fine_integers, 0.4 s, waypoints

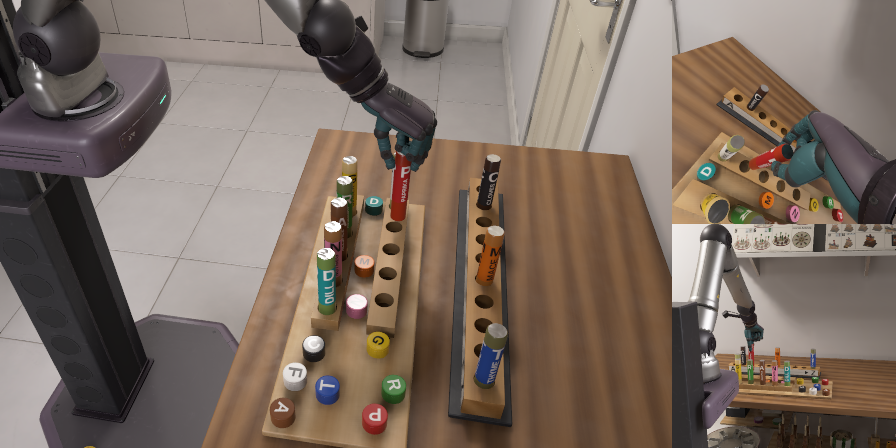R 583 -14 175, 0 0 -100, 100 2 0, 11, tips 15 27 124, 16 62 126, 6 44 65, -10 41 57, -21 40 52. Base. Camera 613 -753 685, -14 74 -65, 98 18 -1
58297,-1396,17464,21991,22383,47,1084,1522,2684,12420,1591,6155,12599,629,4381,6478,-960,4119,5696,-2138,4037,5196,0,0,0

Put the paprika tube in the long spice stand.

64111,-9028,19711,22137,22271,2,0,1607,3868,12165,1742,5027,12270,629,4481,6278,-1060,4219,5596,-2126,4107,5093,-18,19,2
